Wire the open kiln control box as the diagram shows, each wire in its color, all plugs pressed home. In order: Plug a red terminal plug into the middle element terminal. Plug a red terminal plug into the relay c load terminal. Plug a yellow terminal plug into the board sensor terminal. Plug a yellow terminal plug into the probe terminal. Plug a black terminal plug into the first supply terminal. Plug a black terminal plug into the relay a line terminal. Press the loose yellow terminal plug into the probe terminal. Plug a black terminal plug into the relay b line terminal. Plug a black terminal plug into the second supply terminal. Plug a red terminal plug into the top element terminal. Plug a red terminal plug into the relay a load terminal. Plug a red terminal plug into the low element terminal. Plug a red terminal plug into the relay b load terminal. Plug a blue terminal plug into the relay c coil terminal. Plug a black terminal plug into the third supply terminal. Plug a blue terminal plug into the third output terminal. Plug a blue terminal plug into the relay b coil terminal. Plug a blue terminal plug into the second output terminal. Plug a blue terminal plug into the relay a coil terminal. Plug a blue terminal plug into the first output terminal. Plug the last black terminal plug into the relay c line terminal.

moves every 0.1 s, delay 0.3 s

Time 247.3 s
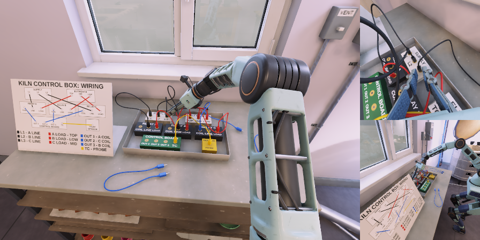C539 R491625424438574527541500591017e543537326

R528467488
R529464487
R528462488
R523461489498500500500
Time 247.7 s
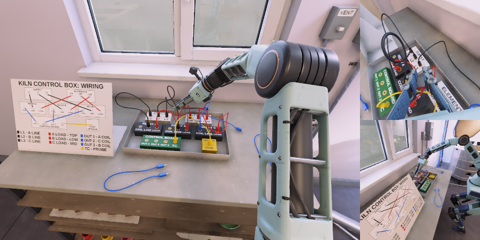C539 R500615420438574528541500591017e546531320

R518459491496501500500
R520459489490504499500
R528463483482509497500
R536471477476513496500
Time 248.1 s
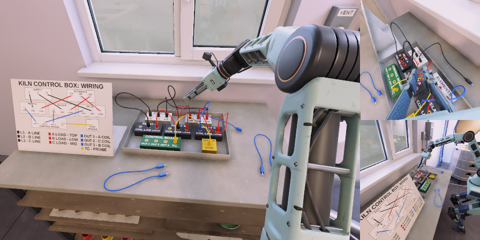C539 R511598415438574527541501591017e550524312

R541483473474514495500
R543494472473515494500
R542502472473515493500
R542508472474515491500
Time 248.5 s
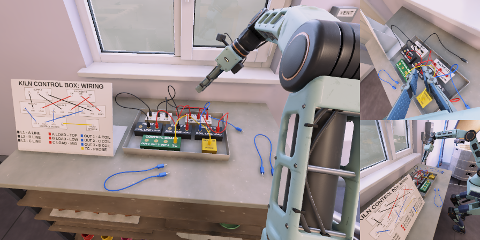C539 R527583405446583512557526578017e550523310

R542514472475516490500e502513514
R543519471476516489500
R541523472477515488500
R542528472476516486500
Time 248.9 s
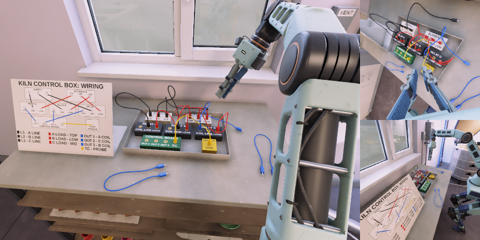C539 R543585394456589493574541553017e551526314

R541532472477517485500
R540537473478516484500
R538541474480515484500
R535547477481515483500
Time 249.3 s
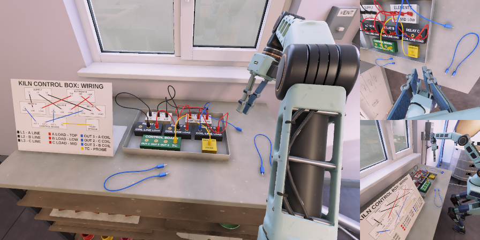C539 R563597381469590469592536514017e553532320

R531552479482513483500
R523551484485511485500
R515545490490507489500
R508536494495504493500
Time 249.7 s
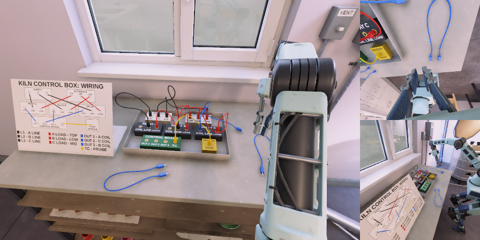C539 R577613372480585452598517488017e555539325

R504526497
R501515499500500498500
R500507500
hold
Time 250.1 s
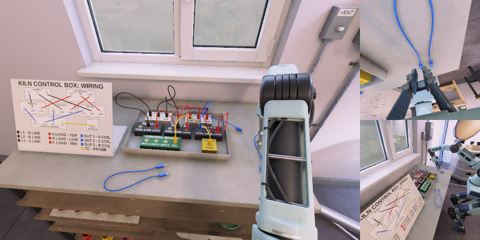C539 R583631367486581443597501477017e555549332

hold
hold
R499500493500500501509
R497502485500501501500
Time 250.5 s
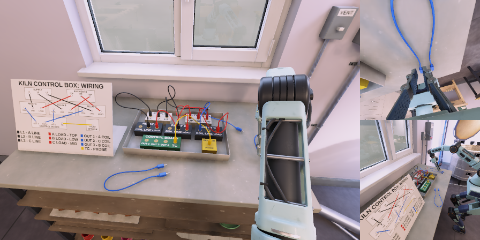C539 R583634367487581443597500477017e555550333

R496504482
R496507484e491487493
R497509487500501500500
R497509491
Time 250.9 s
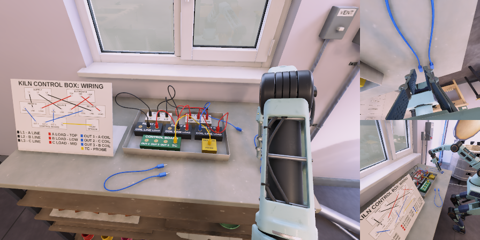C539 R582635362485581443597501476026e554546330

R499508494
R499507497
R500507498
R500505499
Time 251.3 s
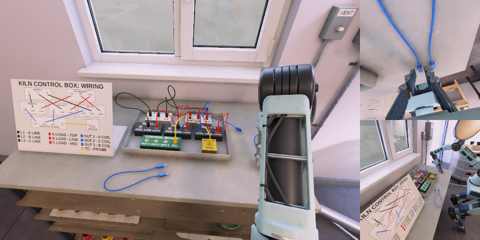C539 R581639358485581443597501475026e552544329

hold
hold
R500500500
hold
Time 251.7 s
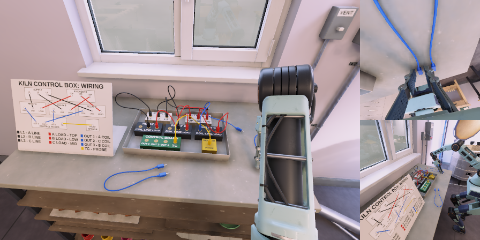C539 R581641357485581443597501475026e552544330

hold
hold
R500501500
R500502500
hold
R500503500
hold
hold
R500501500500500500490
R500500500500500500490
R499500500500500500477
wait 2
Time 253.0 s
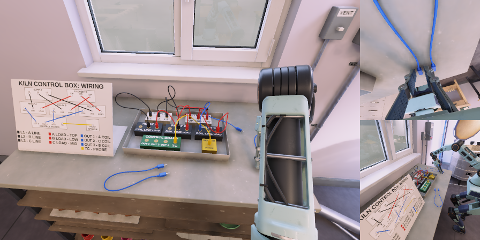C539 R581641357485581443597500475018e552544330

hold
hold
hold
R499492499
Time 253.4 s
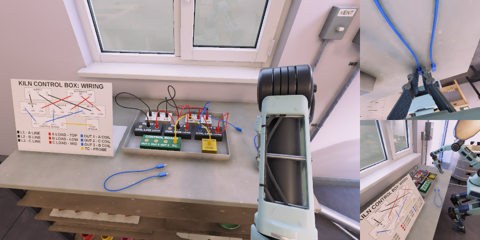C539 R580641357485581443597500476011e552544330

R497482498501500500500
R492472495502501499500
R486466492504503496500
R474462487509505492500
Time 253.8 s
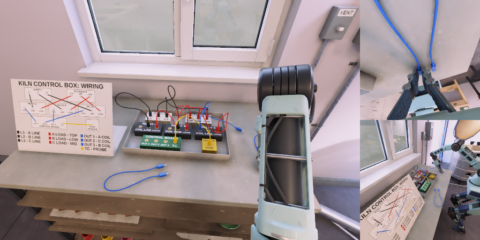C539 R580640357485581443597500475011e551544329

R462462482514508488500
R452467479517509486500
R448475480518510485500
R450483486517510485500
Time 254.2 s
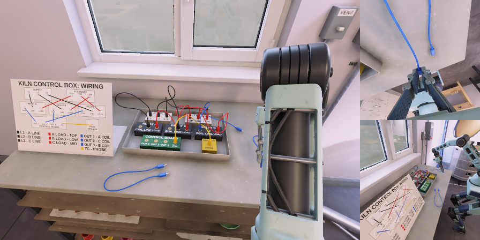C539 R574626354488586450596496471011e544529318

R453487492517510486500
R456491496516510487500
R460493499515510487500
R463495502515509488500
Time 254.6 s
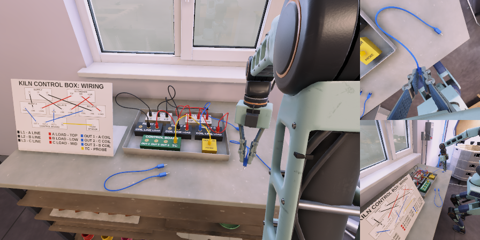C539 R553615346504597476588485455011e533508286

R464496504515508488500
R464497505515508488500
R463498507515508488500
R461498509516509488500
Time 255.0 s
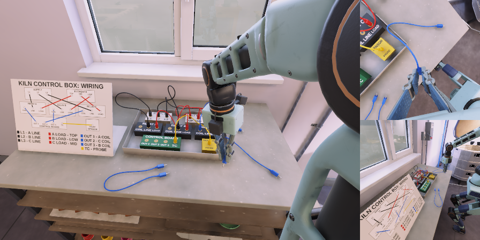C539 R532611345524597501576482438011e531504268

R459498512517510487500
R453499519519511485500
R450500525519511484500
R450501533519510484500e433531533
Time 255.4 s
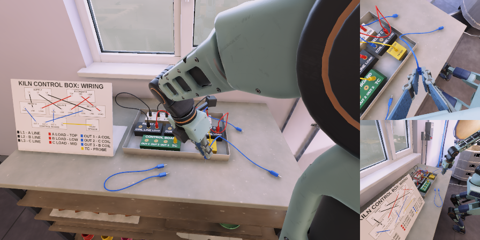C539 R516610349542589518564485425011e523505271

R453504540518509485500
R460510546514507489500
R469517549509504494500
R481523543505501498500
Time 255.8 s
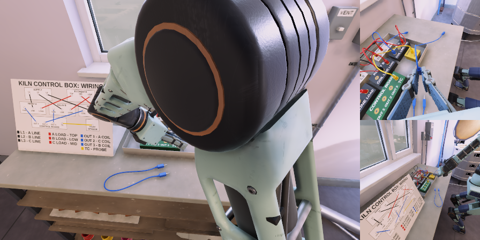C539 R495610360565569531548493413011e496518286

R490526531
R497524519
R501520509500499500500
R502512503
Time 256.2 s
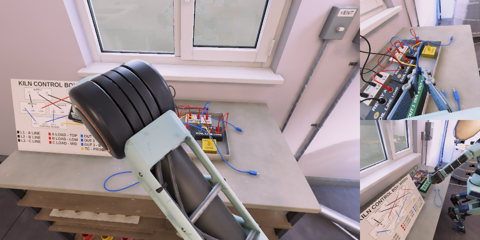C539 R482618379573560534543499409011e481535298

hold
hold
hold
hold
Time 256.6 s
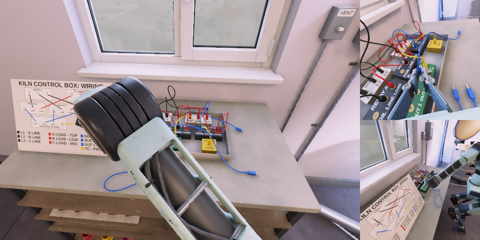C539 R482625382573559535544500410011e480539300

hold
R498501500
R496502500
R495502500
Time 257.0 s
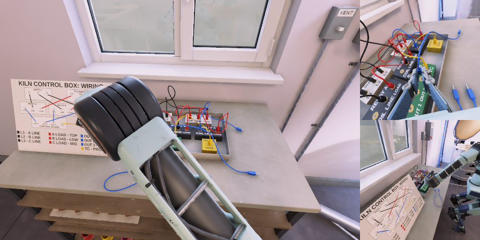C539 R482625382572560535543500410011e480539300

R497501500
R498502500
R499504500
R500505500
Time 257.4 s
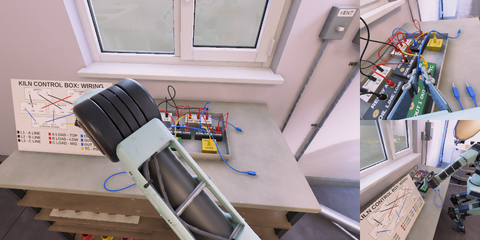C539 R480626382572560535543500410011e479540300

R501504500
R500504500
R500504500
hold
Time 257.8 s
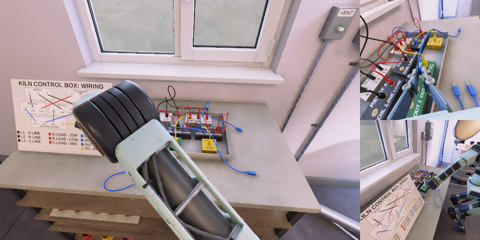C539 R480628382572560535543500410011e478541301

hold
hold
R500505500
R500509500
R500511500
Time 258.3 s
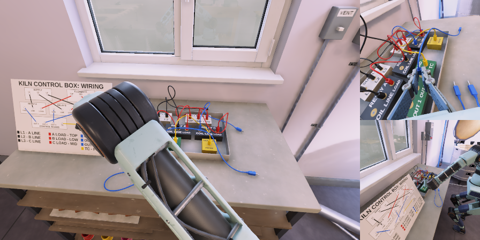C539 R480628382572559535544500410011e478541301

R500511500
R500513500
R500514500
R500511500
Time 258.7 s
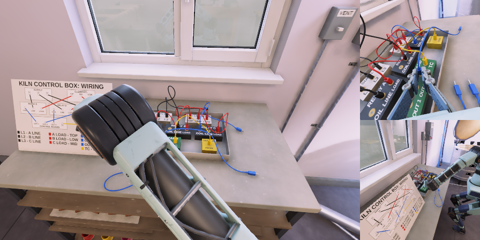C539 R480630383573558535543500410011e477543302

R500510500
R500506500
R501502500
R501500500
R500499500
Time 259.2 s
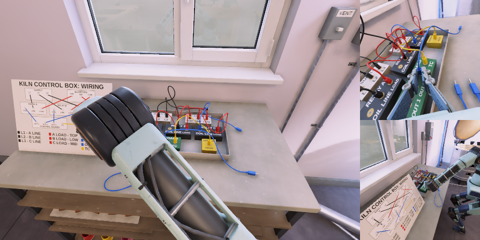C539 R480631383573558535543500410011e476544302

hold
R500499500
hold
hold
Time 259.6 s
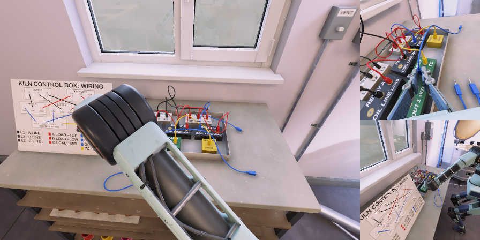C539 R480631382572559535544500410011e477542301

R500499500500500500510
R500499500500500500506
hold
hold
hold
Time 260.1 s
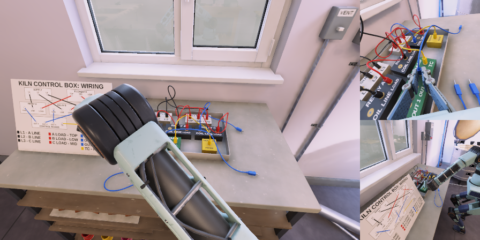C539 R480631382572560535544500410017e478542301

hold
R498499499
R495496497
R490492495
R484487493
R479483490
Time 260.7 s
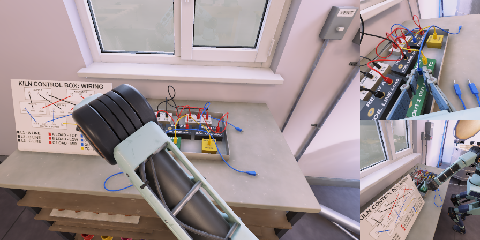C539 R479630382572560535543500410017e477542301

R474479488
R478472489
R489463493
R501453494494497500500
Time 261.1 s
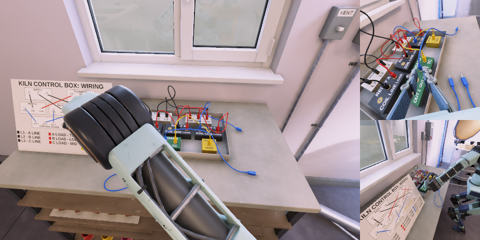C539 R470623378572560535544500410017e476541298

R511447494484493502500
R519448493477489503500
R524457492474486503500
R527467491474484503500
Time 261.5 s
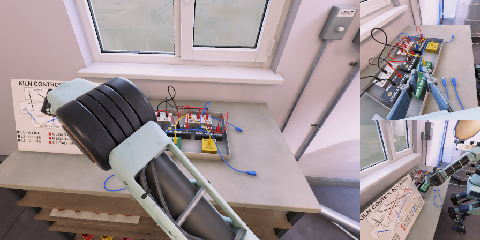C539 R470604375570564532548491413017e482533294

R530474492475484503500
R532480492475483503500
R533485491475481503500
R534489491477481503500
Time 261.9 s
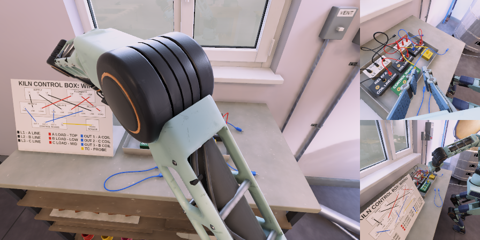C539 R481588371560577521568465435017e498520293

R536492491477480502500
R537496491477479502500
R537499491478478502500
R538502491479477501500
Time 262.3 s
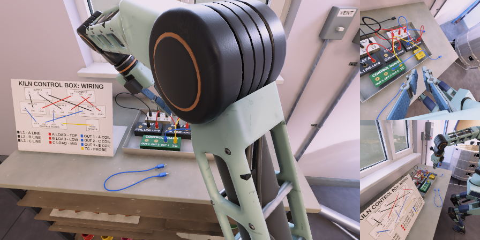C539 R496582367552585509583451473017e510514290

R538505491480477500500
R538509491480477500500
R537511491480477500500
R538514490480476499500
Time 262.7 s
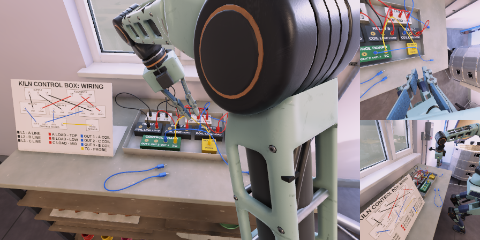C539 R513583363550587499585451518017e519510288

R538518490481476498500
R537522490481476497500
R536525491481476496500
R535530491481477495500
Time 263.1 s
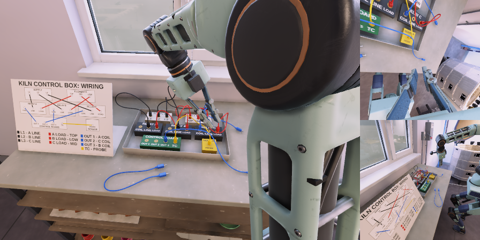C539 R529590359552585492571462559017e525509286

R534535491481477494500
R531542492481478493500
R528550492481479492500
R521550494485482493500
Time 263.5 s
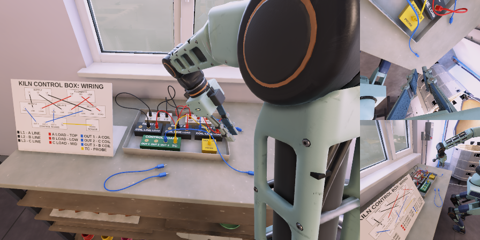C539 R543600356560579489547477585017e526509287

R513545496490488495500
R507536498494493497500
R503526500
R501516500
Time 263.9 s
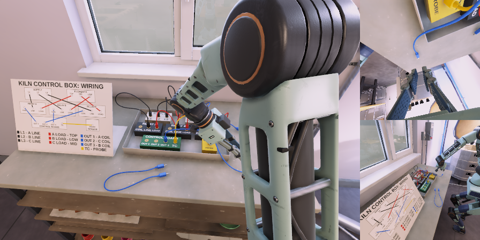C539 R554624353572568489517498599017e524516300

R500506500
hold
hold
R507501499500500500509
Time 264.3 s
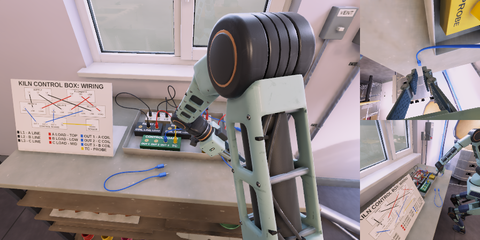C539 R555631352574567489515500599017e522519305

R514503497
R517507496
R515510497500499500500
R512513498
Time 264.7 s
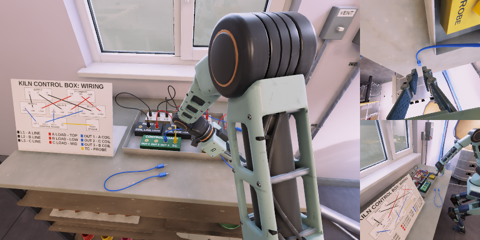C539 R558632352573567489515500599023e523519305

R509514498
R506513499
R503511499
R501509499
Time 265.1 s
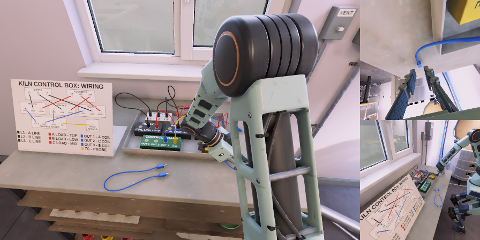C539 R563637351574567490514500599026e524520307

R501507500
hold
hold
R500500500500499500474
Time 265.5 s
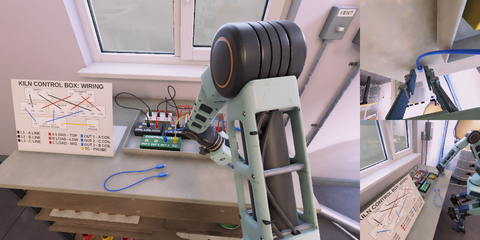C539 R564641351574567490514500599026e524522310

hold
hold
hold
hold
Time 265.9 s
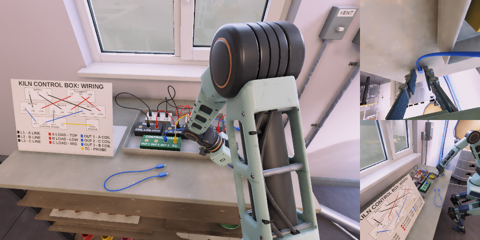C539 R564641351574567490513500599020e524522309

hold
hold
R499492501
R498482502501501501500
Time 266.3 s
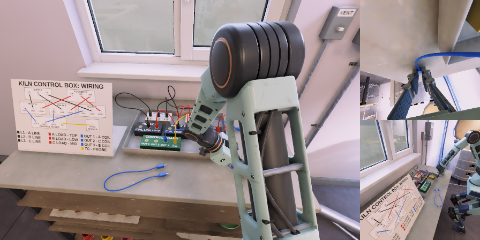C539 R564641351574567490513500599011e524522309

R496470503503502501500
R493462505506504502500
R487453508513509504500
R482448511520514506500
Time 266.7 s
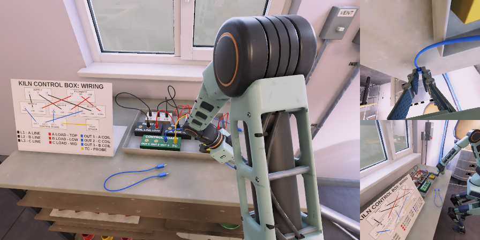C539 R563634351573568491514498599011e525518304

R477451512524516507500
R474458514525517507500
R472465515525517507500
R472471515525516507500
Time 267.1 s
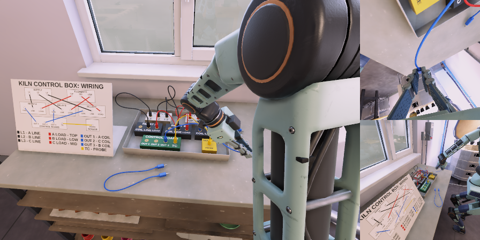C539 R557615355567574497529478593011e528511292

R470475516526516507500
R469479516526517508500
R468483517525517509500
R468486517524517509500
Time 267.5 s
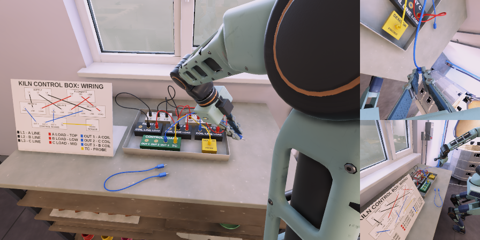C539 R543599362558580513556449565011e529506278

R467488518522518511500
R465490518521518514500
R465492517521518515500
R463494517521519515500
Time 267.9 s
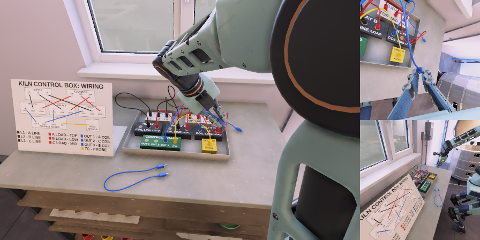C539 R529592369552581527577442526011e528505276

R462497518521519515500
R460502520521519515500
R458507520521519516500
R456512522520518515500
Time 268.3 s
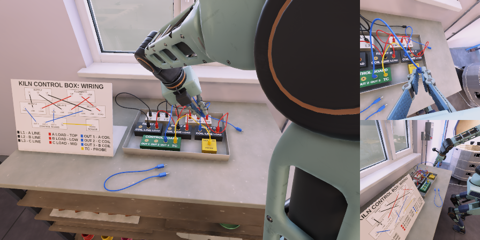C539 R513590377543582539590459487011e525506277

R456521526520517514500
R459531529517515512500
R467541531511509508500
R477548531506503504500
